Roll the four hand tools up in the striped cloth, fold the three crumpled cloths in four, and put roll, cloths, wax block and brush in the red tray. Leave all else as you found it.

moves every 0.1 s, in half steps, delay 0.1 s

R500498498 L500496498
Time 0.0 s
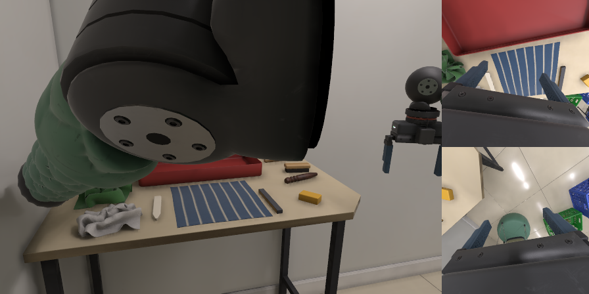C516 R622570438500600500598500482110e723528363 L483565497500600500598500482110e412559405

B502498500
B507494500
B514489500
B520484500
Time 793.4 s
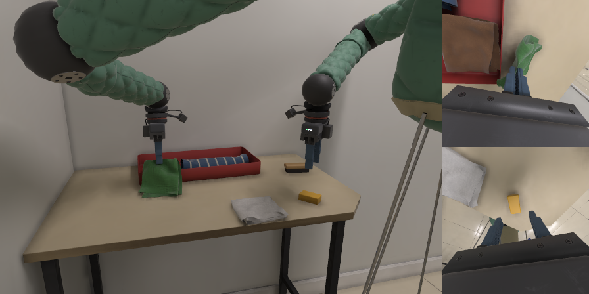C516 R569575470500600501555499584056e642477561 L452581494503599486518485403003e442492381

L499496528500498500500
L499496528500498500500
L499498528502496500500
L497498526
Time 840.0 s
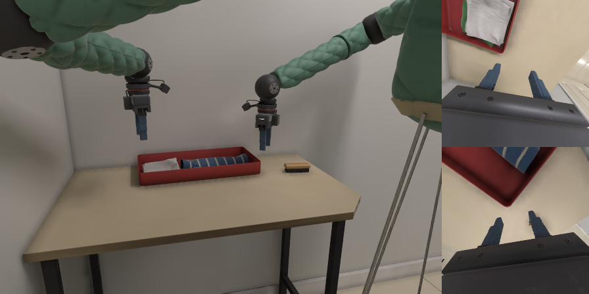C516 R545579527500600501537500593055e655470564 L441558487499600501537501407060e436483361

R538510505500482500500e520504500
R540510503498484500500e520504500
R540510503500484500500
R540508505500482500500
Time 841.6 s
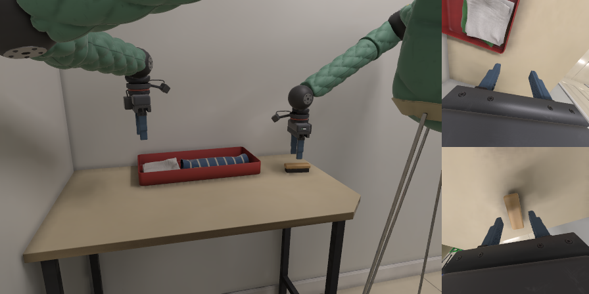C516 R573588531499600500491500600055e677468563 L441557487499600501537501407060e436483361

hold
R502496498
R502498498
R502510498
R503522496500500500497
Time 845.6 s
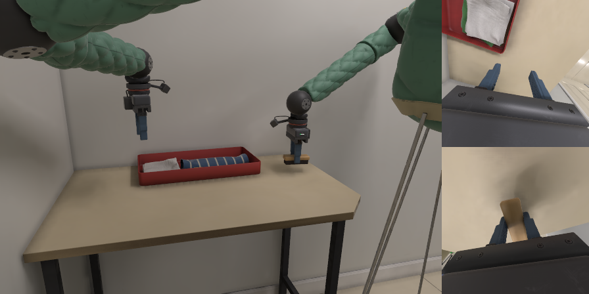C516 R571591531500600500491500600033e675470563 L441557487499600501537501407060e436483361

R490476498
R482480499500498500500
R472482499
R466484498502498500500e457496504
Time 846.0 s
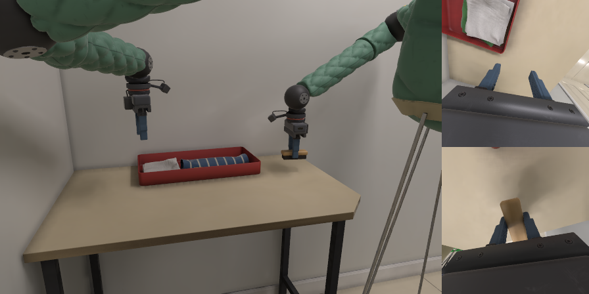C516 R568587531500600500490500599033e672468564 L441557487499600501537501407060e436483361

R464486496502496500500e453498504
R464486496500496500500e457502502
R464486496e455500502
R464486498500496500500
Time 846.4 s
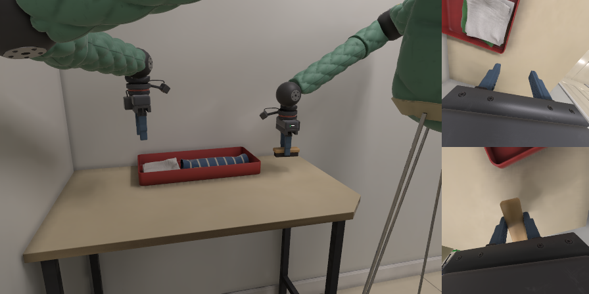C516 R560584530500600500488500599033e664467564 L441558487499600501537501407060e436483361

R464486498
R466486498500496502500
R464488498
R462490497500498500500
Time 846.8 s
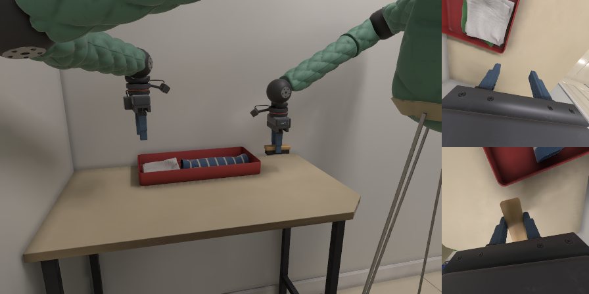C516 R551582530500600500485500599033e657467564 L441558487499600501537501407060e436483361

R458494496500496500500
R456498496502496500500
R456498498502496500500e444508494
R456498498e444506494
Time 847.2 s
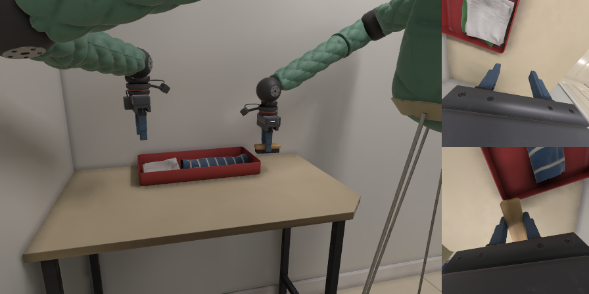C516 R541581529500600500482500598033e647467564 L441558487499600501537501407060e436483361

R458498496500496502500e448510493
R460498497e451514491
R458496498500496500500e449510491
R458498498500496500500
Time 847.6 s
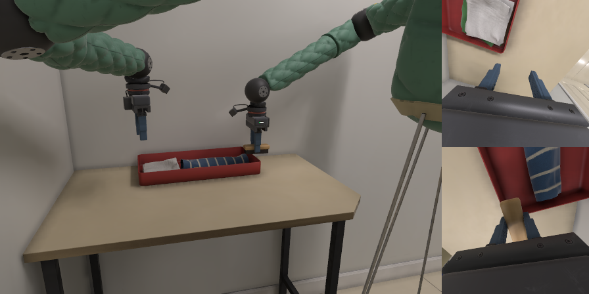C516 R531581529500600500480500598033e638468562 L441557487499600501537501407060e436483361

R462500497
R468502498500498500500
R476504498
R482504499
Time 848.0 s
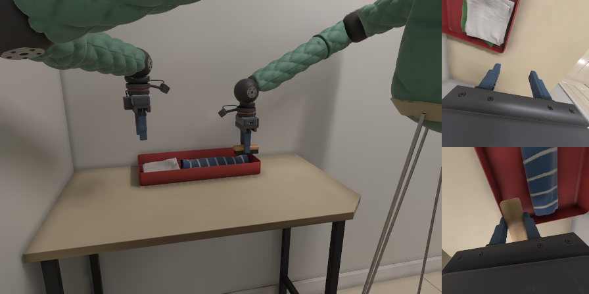C516 R523582529500600500478500597033e631470561 L441558487499600501537501407060e436483361

R484504497502498502500
R482506499
R482506499500498500500
R484506497
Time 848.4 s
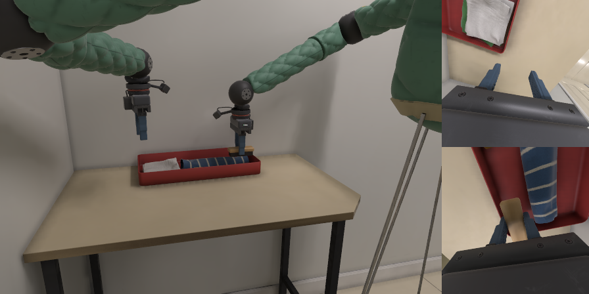C516 R518584529500600500477499597033e627471559 L441557487499600501537501407060e436483361

R486504498
R492502499
R498500500
hold
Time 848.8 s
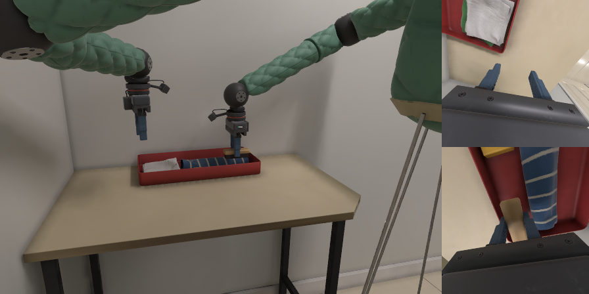C516 R515586528500600500476500597033e625473559 L441558487500600501537501407060e436483361

hold
R502506498e483510493
R502516498e481512493
R502520500
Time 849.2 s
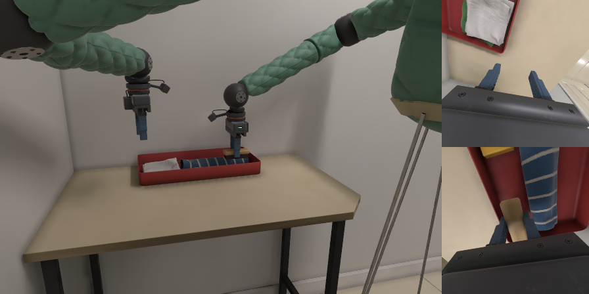C516 R515587528500600500476500597033e624473558 L441557487499600501537501407060e436483361

R502518500
R502518498
R504520499
R504520499
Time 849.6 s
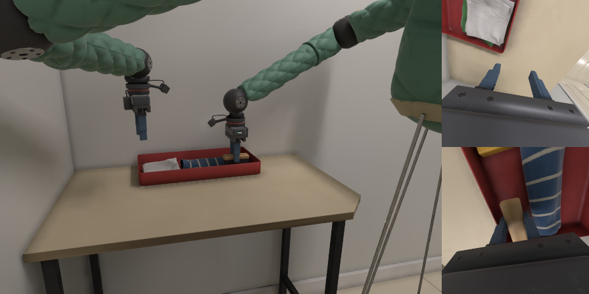C516 R515592528500600500476500597033e623476558 L441558487499600501537501407060e436483361

R502518498
R502518500
R502518500
R504512501
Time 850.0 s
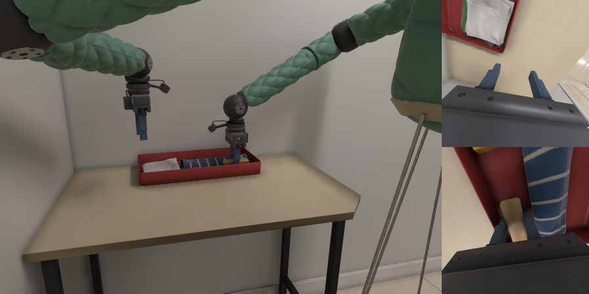C516 R515597528500600500476500597033e622479557 L441558487499600501537501407060e436483361

R504506501
R504502499
R502502498
R502504498
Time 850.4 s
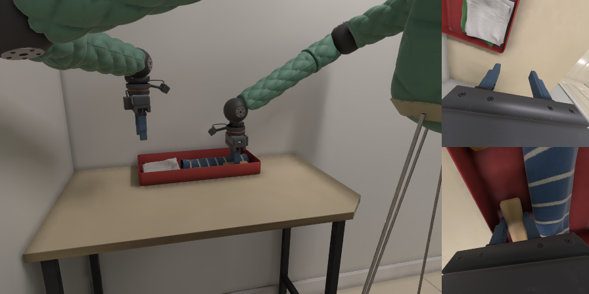C516 R515599528500600500476500597033e622480556 L441558487499600501537501407060e436483361

R502504498
hold
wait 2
R504498501500500500510
R504498501500500500509
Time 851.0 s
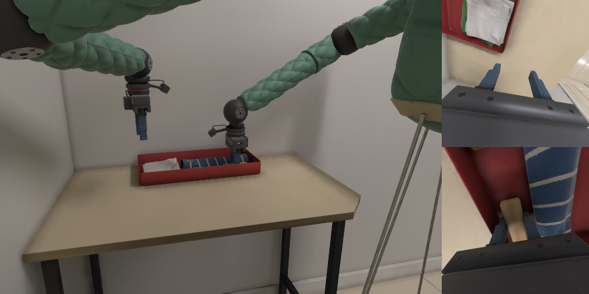C516 R515600528500600500476500597033e622481556 L441558487499600501537501407060e436483361

hold
hold
hold
hold
R502492498
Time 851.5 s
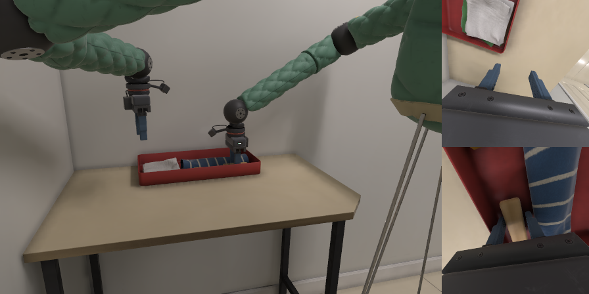C516 R515600528500600500476500597042e622481556 L441558487499600501537501407060e436483361

R502486498
R502480500
R502474500e490492498
R502472498e490492498
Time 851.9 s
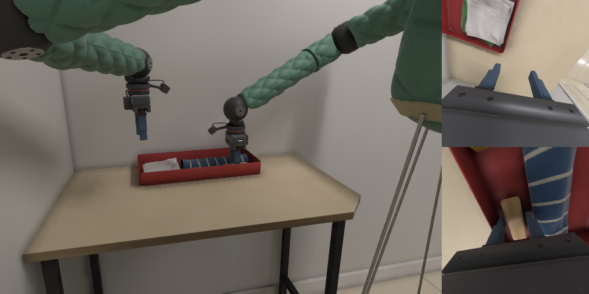C516 R515596528500600500476500597042e622478557 L441558487499600501537501407060e436483361

R502472498e492494499
R502474500e494492501
R502472500
R502472498
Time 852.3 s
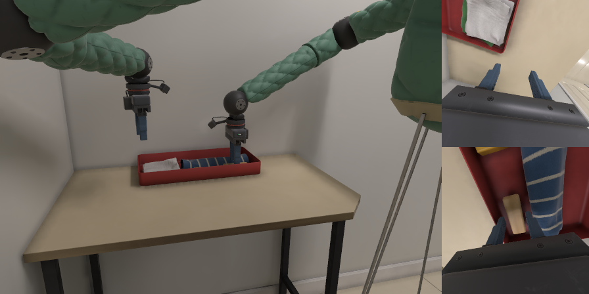C516 R515591528500600500476500597042e623475558 L441558487499600501537501407060e436483361

R504472499500500500503
R509474497
R513470496500500502507
R519470495502502502500
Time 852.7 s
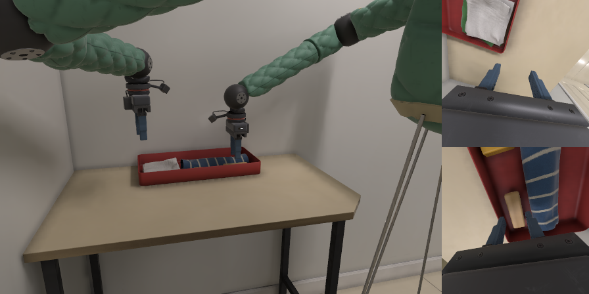C516 R516585528499600500476500597049e626472559 L441558487499600501537501407060e436483361

R523468494502502502504
R523468494
R525468494502502502503
R525468494e513486504
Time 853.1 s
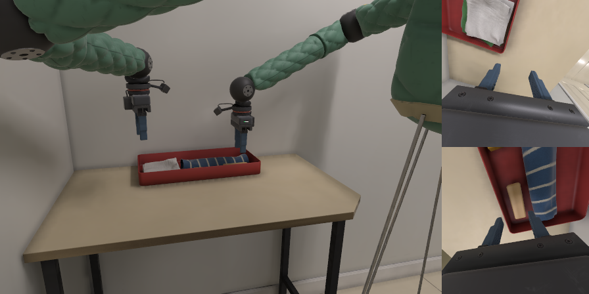C516 R521579527498600502477498597056e631468561 L441558487499600501537501407060e436483361

R523468494502502502504e511484504
R523468494
R528470493500502502500
R530470491502502502500
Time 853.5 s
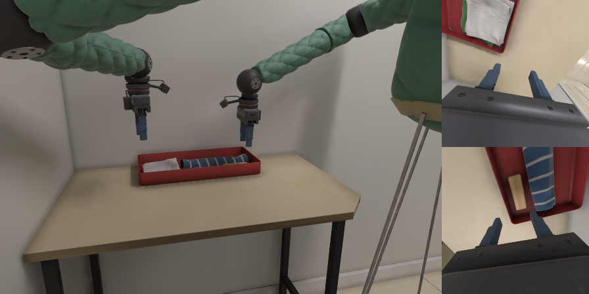C516 R526572525496600502479497598060e637464563 L441558487500600501537501407060e436483361

R536474490502502502505
R543478489501502504500
R545480488501502504500
R547482488501504504500e534494504
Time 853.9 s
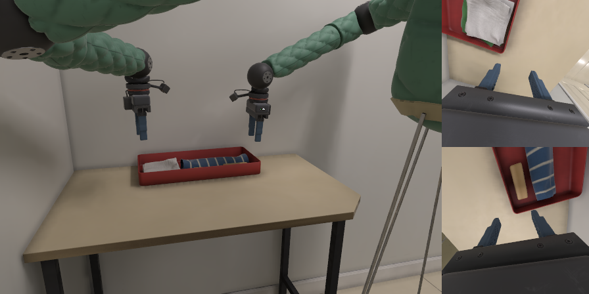C516 R534567523493600504481495598065e646461564 L441558487499600501537501407060e436483361

R549482488501504504505e538490505
R547482486
R549482487500502502500
R547480488501504504500
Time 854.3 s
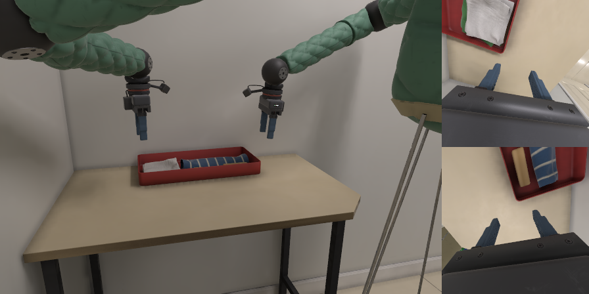C516 R545564521491599505483494598070e656459565 L441558487499600501537501407060e436483361

R549482488501504504505
R549482487501502504500
R549480487501502504500
R547480486e541494499
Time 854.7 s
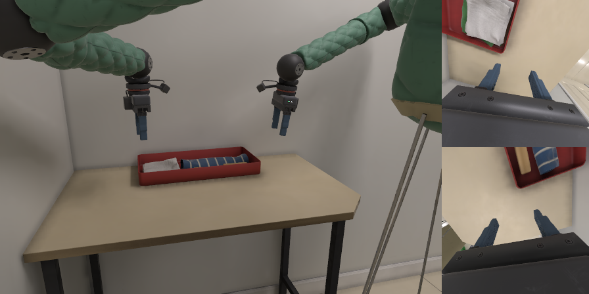C516 R555560518487599506486492599075e668458565 L441557487499600501537501407060e436483361

R547482486500502502505e537490499
R547482488501504504500
R547482488501504504500
R539484489
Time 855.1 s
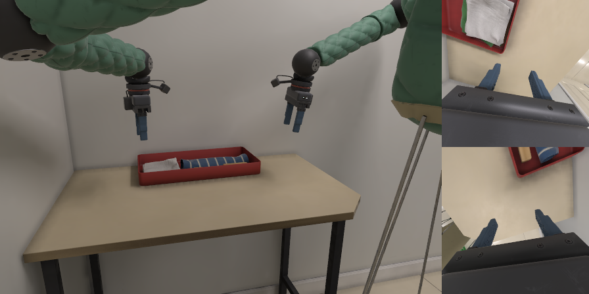C516 R565556516485599507488491599080e679456564 L441557487499600501537501407060e436484361

R528490491500502502500
R515494495
hold
hold
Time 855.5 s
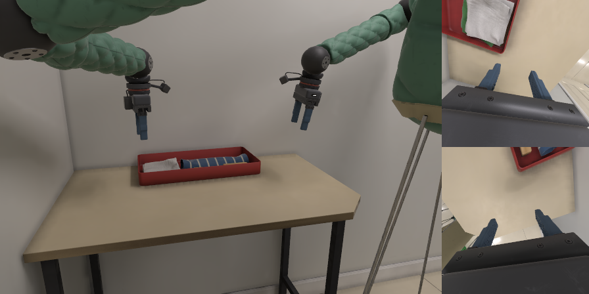C516 R568555514484598507489491599080e683456563 L441557487499600501537501407060e436484361

hold
hold
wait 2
R501500496
hold
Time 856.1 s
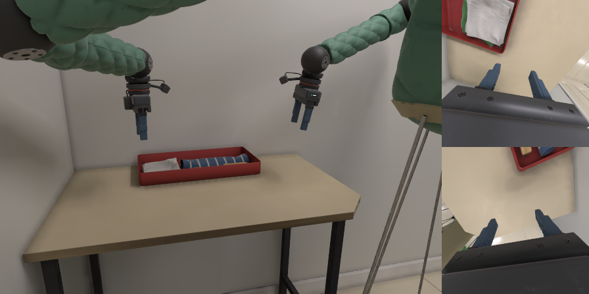C516 R568555514484598507489491599080e683456563 L441557487499600501537501407060e436484361

hold
hold
hold
hold
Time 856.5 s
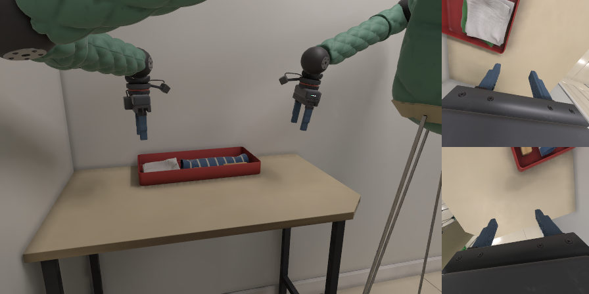C516 R568555514484598507489491599080e682456564 L441558487499600501537501407060e436484361

hold
hold
hold
hold
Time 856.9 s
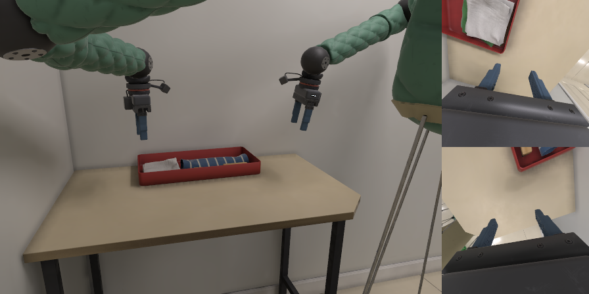C516 R568555514484598507489491599080e682456564 L441557487499600501537501407060e436484361

done
